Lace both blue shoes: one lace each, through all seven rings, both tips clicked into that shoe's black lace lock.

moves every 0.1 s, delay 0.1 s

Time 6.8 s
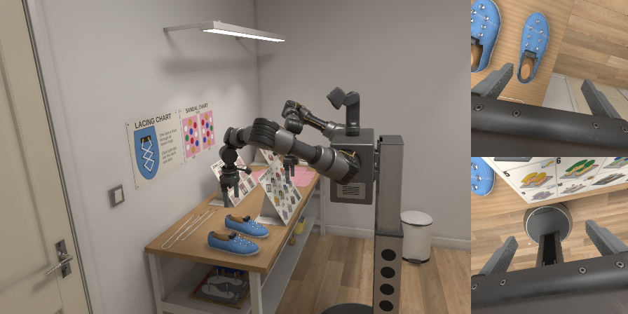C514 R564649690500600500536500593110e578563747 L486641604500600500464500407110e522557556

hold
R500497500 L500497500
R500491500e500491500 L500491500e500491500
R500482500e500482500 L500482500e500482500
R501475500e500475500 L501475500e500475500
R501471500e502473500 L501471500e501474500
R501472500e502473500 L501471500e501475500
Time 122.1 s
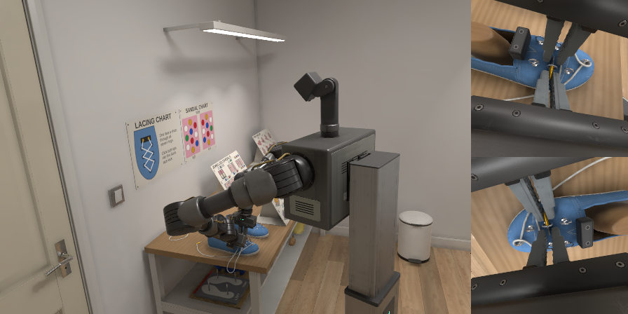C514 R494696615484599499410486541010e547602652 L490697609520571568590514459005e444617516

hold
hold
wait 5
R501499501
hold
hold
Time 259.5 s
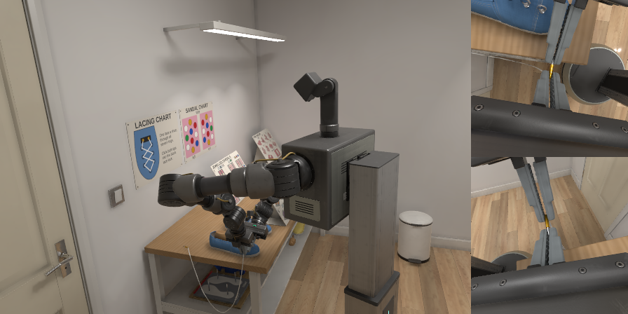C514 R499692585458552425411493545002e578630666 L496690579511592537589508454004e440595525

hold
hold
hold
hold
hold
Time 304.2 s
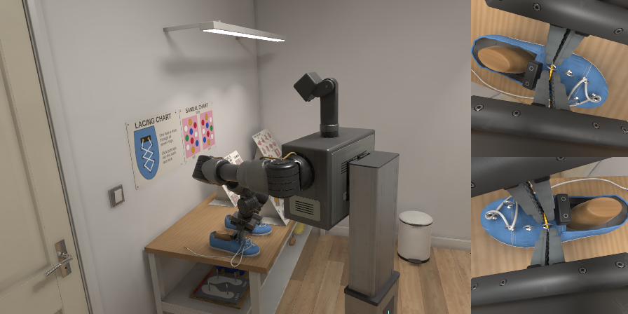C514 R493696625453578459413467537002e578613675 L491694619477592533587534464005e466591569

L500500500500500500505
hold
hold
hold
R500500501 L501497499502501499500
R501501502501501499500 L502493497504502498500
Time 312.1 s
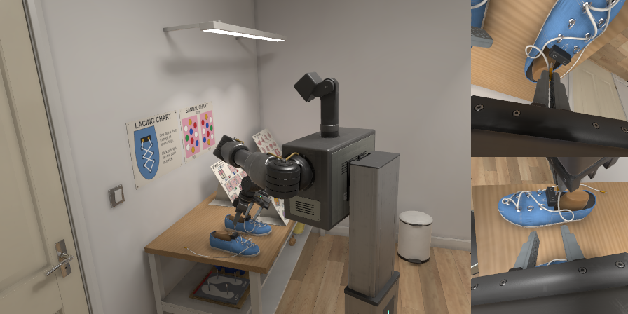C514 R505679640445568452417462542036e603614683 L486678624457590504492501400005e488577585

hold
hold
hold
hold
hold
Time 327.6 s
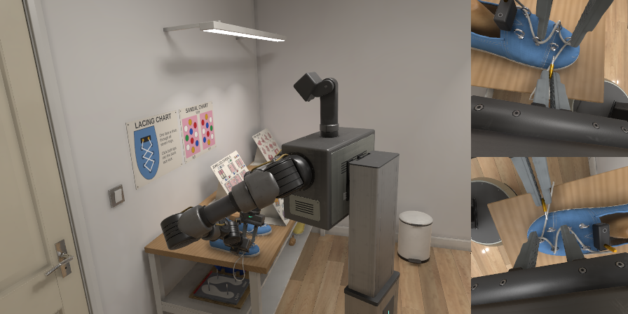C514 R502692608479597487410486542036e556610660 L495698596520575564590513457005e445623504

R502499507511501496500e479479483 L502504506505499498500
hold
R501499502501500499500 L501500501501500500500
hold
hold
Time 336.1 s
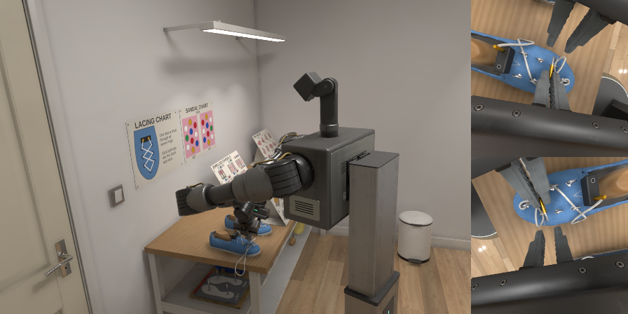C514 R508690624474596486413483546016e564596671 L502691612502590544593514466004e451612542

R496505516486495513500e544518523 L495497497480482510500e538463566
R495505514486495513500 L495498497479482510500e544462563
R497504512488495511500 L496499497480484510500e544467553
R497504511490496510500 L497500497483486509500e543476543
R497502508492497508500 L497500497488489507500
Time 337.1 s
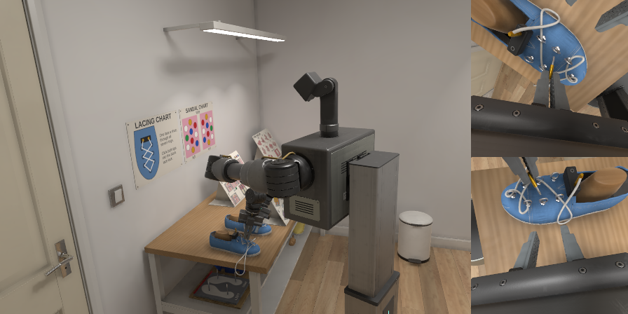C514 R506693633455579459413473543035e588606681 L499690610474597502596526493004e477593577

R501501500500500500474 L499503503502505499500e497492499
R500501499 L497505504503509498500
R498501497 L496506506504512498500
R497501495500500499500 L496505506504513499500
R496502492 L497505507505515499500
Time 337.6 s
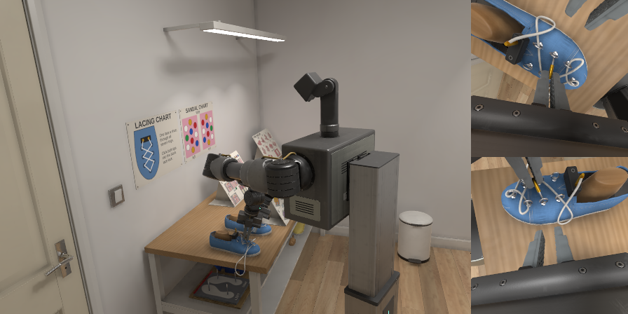C514 R506693632455579459413473543010e588606681 L498692612477597508595524482004e475592576

R494503489 L498505508507516498500
R491504485501500499500 L499505508510516497500
R489505482 L498505506512515496500
R490506483501500499500 L499503504510511496500
R492508486 L499502503507507497500
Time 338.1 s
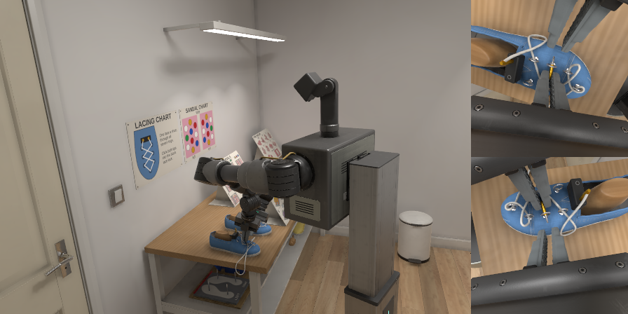C514 R502695626457580459413475542009e582608678 L497695616485595527589525462004e467593570

R495507492
R498506497
R499503500500500500500 L501500501500501500500
R499501499500500500491 L500500500
hold
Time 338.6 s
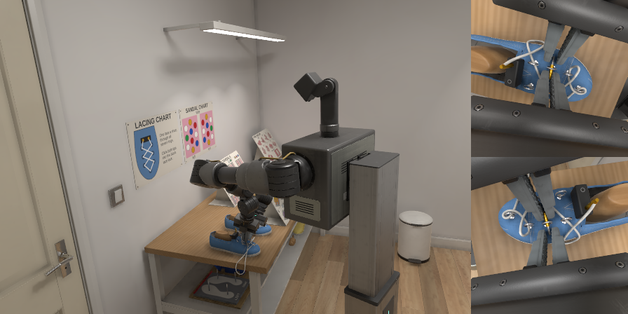C514 R500698623457581459413475542009e579611676 L497695617488594532588525459004e463594566

hold
hold
hold
hold
hold
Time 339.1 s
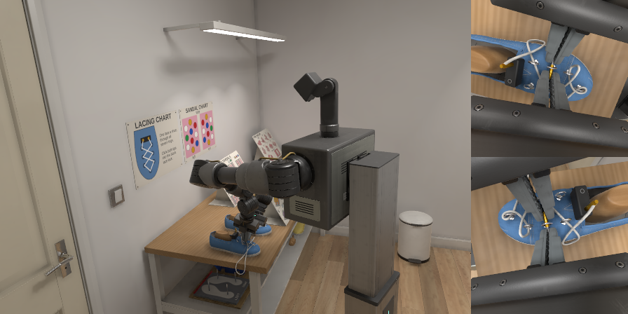C514 R500698623457581459413475542002e579611676 L497695617488594532588525459004e463594565

L500500500500500500510
L500500500500500500505
hold
hold
hold
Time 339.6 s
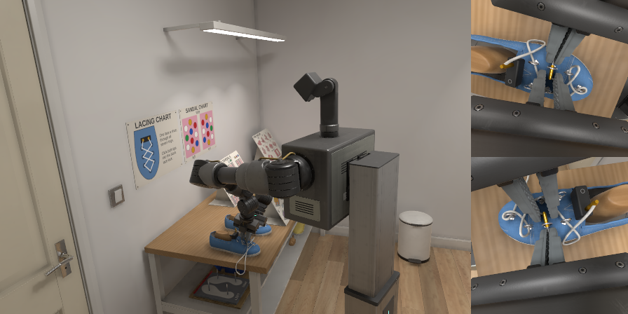C514 R500698623457581459413475542002e579611676 L497695617488594532588525459009e463594566

hold
L500499499
L501496498502500499500
L501492497505501498500
L502488496507502497500
L501486495507502497500
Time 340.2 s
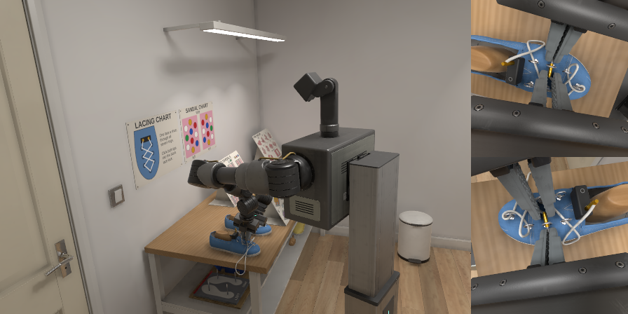C514 R500698623457581459413475542002e579611676 L498694616490593534588525459009e461594564

L501490496505501498500
hold
hold
hold
hold
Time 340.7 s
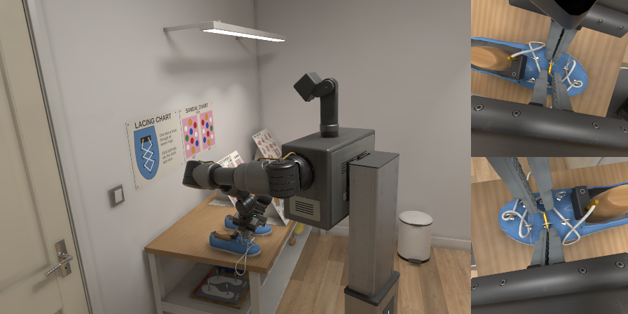C514 R500698623457581459413475542002e579611676 L498690615493591541588525459009e457593559

hold
R500501499
R501501500501500499500
R501502502502500499500
R502502505504501498500
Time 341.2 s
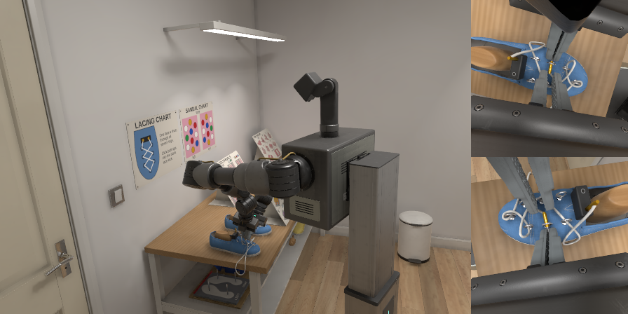C514 R500698623458581460413475542002e578611676 L498690615493591541588525459009e457593559

R503502507506502497500 L500499500500500500504
R504501509507502496500 L500497502501501499500
R504500509506502497500 L501495504
R503500508504501498500 L502496506
R502500506 L503498508501500500500
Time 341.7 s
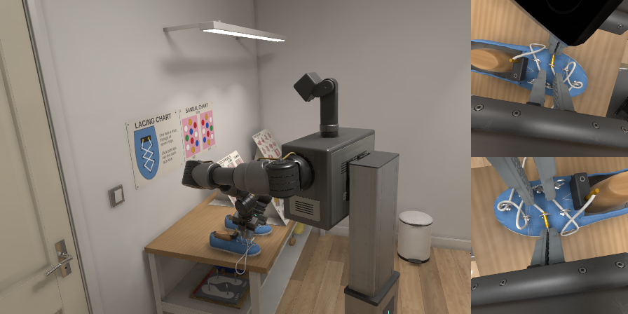C514 R502699627460586468413475542002e577608676 L498689616494591541588525459013e457592558

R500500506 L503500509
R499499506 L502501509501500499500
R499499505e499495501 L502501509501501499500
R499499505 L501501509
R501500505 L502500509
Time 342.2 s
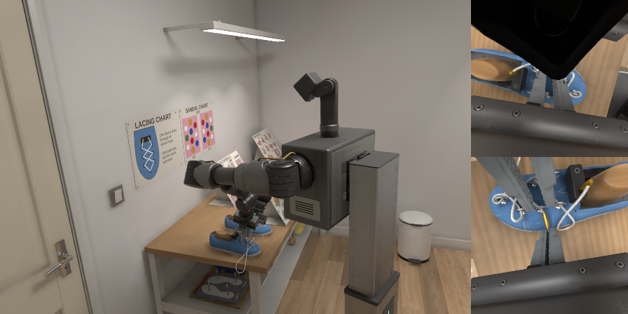C514 R502699629461587469413475542002e577607676 L499689620495590543588524458013e458593560

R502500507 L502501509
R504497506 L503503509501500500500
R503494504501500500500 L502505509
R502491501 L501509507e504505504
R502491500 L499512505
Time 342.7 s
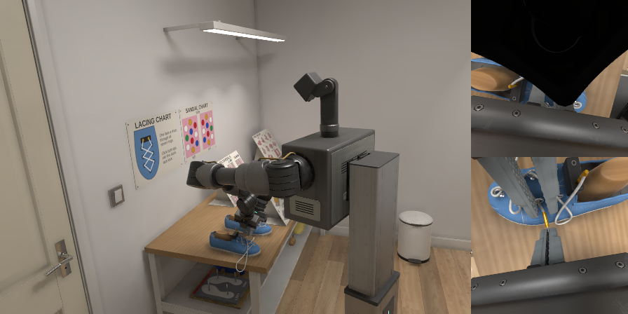C514 R503697632461587470413475542002e578605677 L500691625495590544588525459013e460594562

R502494500501500499500 L500510502
L500504501500500500487
hold
hold
hold
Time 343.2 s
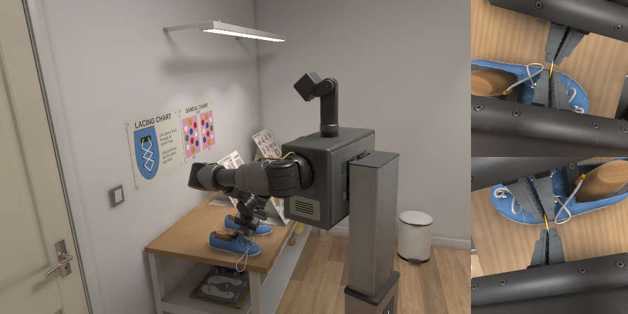C514 R503695632461587471412475542002e578603678 L500694626495590543588525458005e461596563

hold
hold
R500500500500500500515
hold
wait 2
R501496505499500500500 L500496499
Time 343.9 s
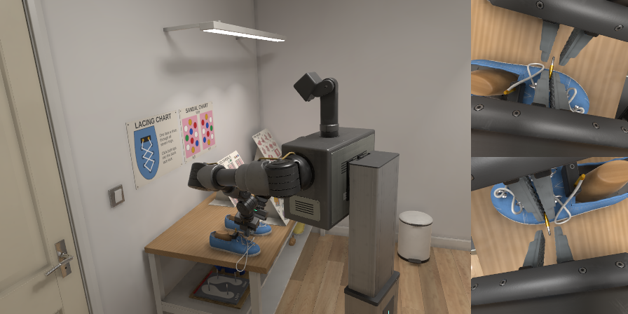C514 R503695632461587471412475542017e578603678 L500694626495590544588525458004e461596563

R503491513498499499500 L500488497500500499500
R491486514496495497500 L499481495
R468485504492490494500 L499479495500500499500
R449485492490487491500 L499481494500501499500
R446487487490488490500e433489453 L497483494
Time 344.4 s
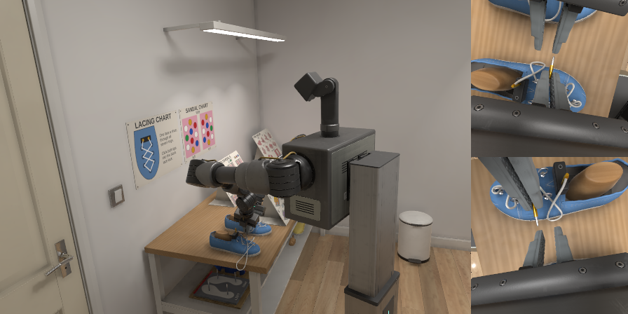C514 R499691636467587463409481537017e574600677 L500688624496590544588524458004e459592562

R450488487491489491500e434491444 L497484495500500498500
R456491485492490493500e439499436 L499482495
R460494482493492495500e445511428 L500480495499500499500
R471502483495495497500e463519439 L499474493499500499500
R484509488e481520461 L497467492499500497500
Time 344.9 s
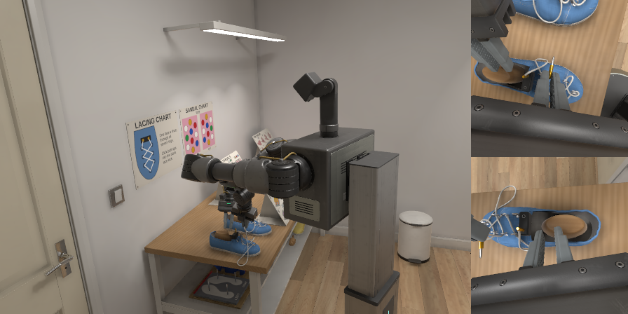C514 R475686629487583445402499521017e543599649 L499679622498590543588522458004e457585559

R495511495e494514484 L495457489499500495500
R499507499500500500500e499507495 L494448486499501493500
Re500502499 L492441484499501492500
L490438483499501490500
L489439483498500490500
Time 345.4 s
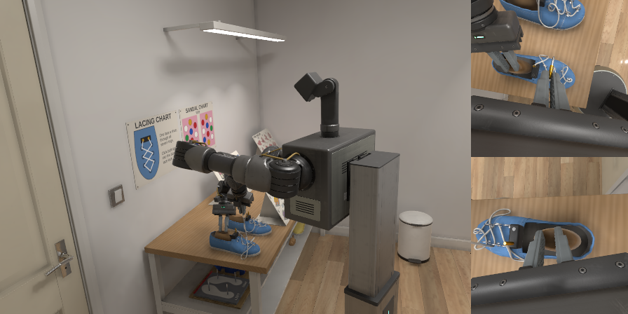C514 R471688626489582443402500519017e538604638 L497657616506590542589514457004e450569549

L490442484498501490500e492463460
L492453488498501492500
L494467492499501494500
L496482496
hold
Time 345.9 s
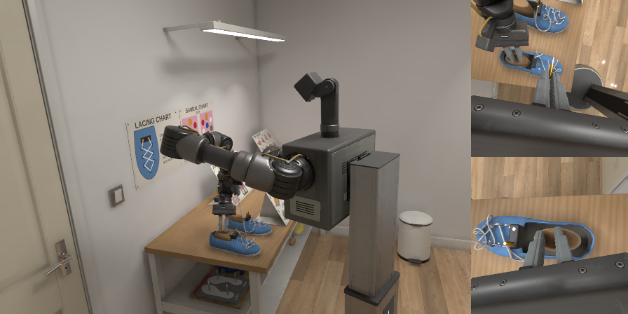C514 R471688626489582443402500519017e538604639 L493632609519590540590501456004e446554532

hold
hold
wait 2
L498501501
hold
L498501501
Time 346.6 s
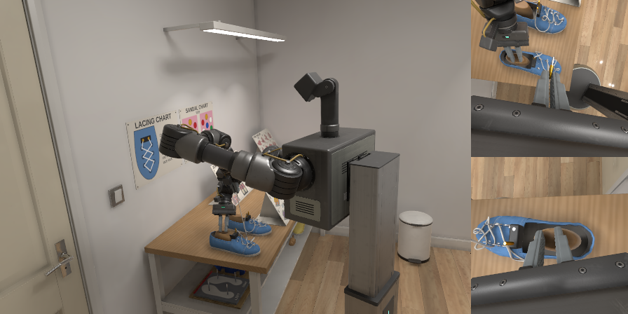C514 R471688626489582443402500519017e538604639 L492631608520590540590500456004e446553530

L499501501
hold
hold
hold
L492507490
R500502501 L484516478
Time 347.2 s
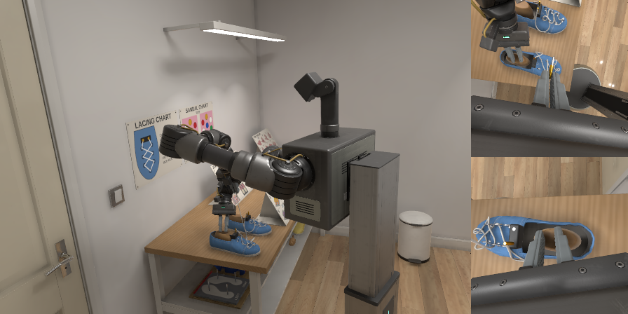C514 R471688626489582443402500519017e538604639 L492631609520590540590500456004e446553531

R503494507 L475527464500499500500
R506483514501501500519 L470535455
R509464518504502500500 L469541451e484529446
R512449517507504499500 L471545452
R511438510509505498500 L475550455
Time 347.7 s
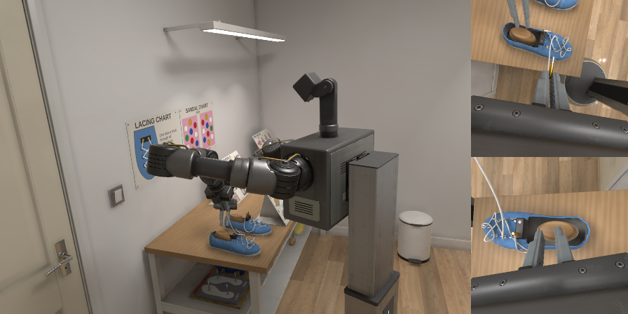C514 R473682630489583445402500520018e541596646 L480644592519589540590500457004e439564512

R510434504510506498500 L477555458
R507434499511506497500 L479559462
R508435498511507497500 L481563467e501539470
R516440493512507497500 L485566474e502537480
R527452488513508498500 L490564483
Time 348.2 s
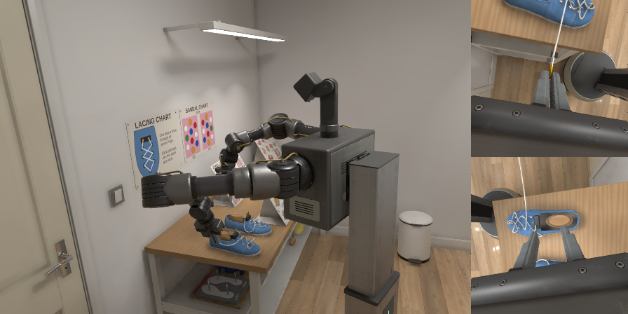C514 R478648632487592463405499531036e549569657 L468675571520590540590500457004e436583492

R536483484513508498500 L496550504
R539517484513508498500 L501534527
R529547489512508499500 L504515551502501500500
R515562497511508500500e488529497 L507504562505502500500
R507569499510508500500e482536491 L518501561515506500500
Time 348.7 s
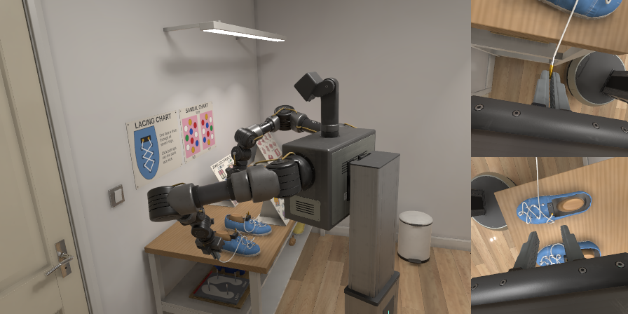C514 R492647626485598484410493542036e556560661 L467693578520589540590500456004e437596500

R506567499511507500500 L529503552524510501500
R506563497511507500500 L533506539525510501500
R506558497510506500500 L531505532521508500500e509531507
R504545500508505500500 L523504526512504500500
R503532502505503501500 L516503522505502500500
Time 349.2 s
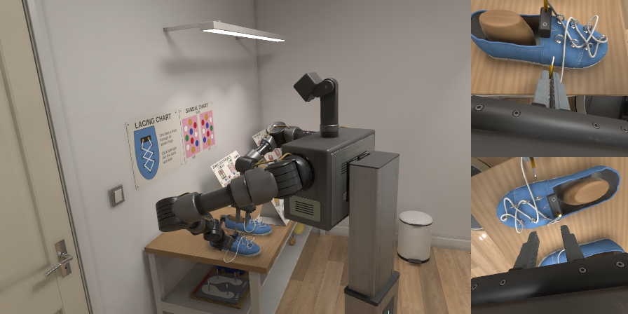C514 R495682625485599505415485551036e547579655 L480695603527572564583516447004e440609509

R502516502 L508501513
R502506500501501500500
L500500499
hold
hold
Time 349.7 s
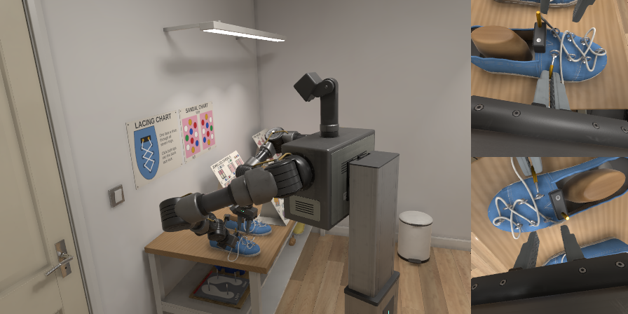C514 R496688626485599509417483553036e544585653 L483696607527571565583517446004e442612514

hold
hold
R500500501 L502499500
hold
L501499500
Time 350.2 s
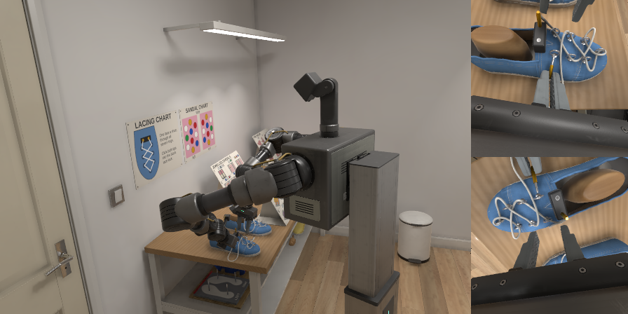C514 R496688626485599509417483553036e544585653 L484696607528571565583517446004e442612514

hold
hold
R501500500500500500473 L500500501499500500500
R500500499 L501500502498501500500
R499500498 L502499504499501500500
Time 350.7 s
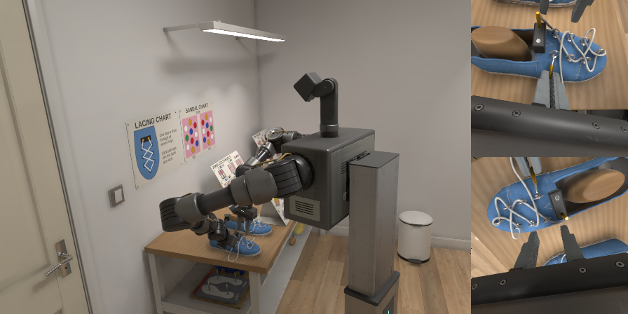C514 R496688626485599509417483553028e544585653 L483696607528571564583517446004e442612514

R498501496 L504499506501501499500
R497502493501501499500 L505498508502500498500
R495503489 L506498508504501498500
R493504485502502499500 L505498507505501497500
R492505483502502498500 L504499505506501497500
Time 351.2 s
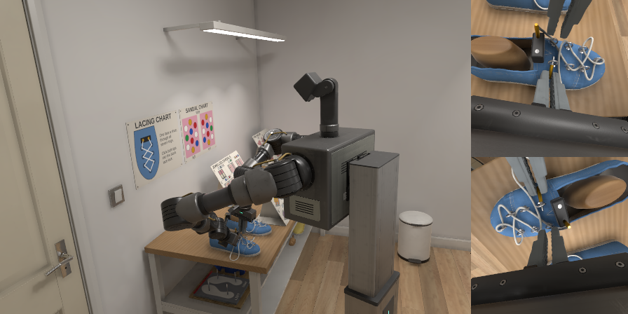C514 R494689623486599510417483554008e542586650 L486695611530569566582516445004e442613516

R493507486502502498500e487504478 L503499504505501497500
R495509491 L503500503503501498500
R498508497501501500500
R499507500
hold
